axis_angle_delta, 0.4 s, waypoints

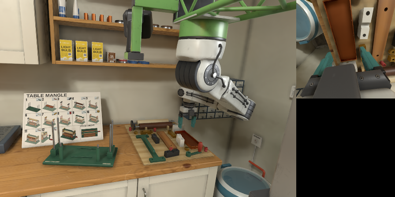R 795 -224 997, 0 0 -100, -7 100 0, 81. Base. Camera -210 300 1423, 94 -25 -23, -24 -97 6

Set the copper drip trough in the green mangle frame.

position: 0.0 0.0 -6.7; rotation: -0.99 -0.15 0.00 0.7
base: 0.0 0.0 0.0
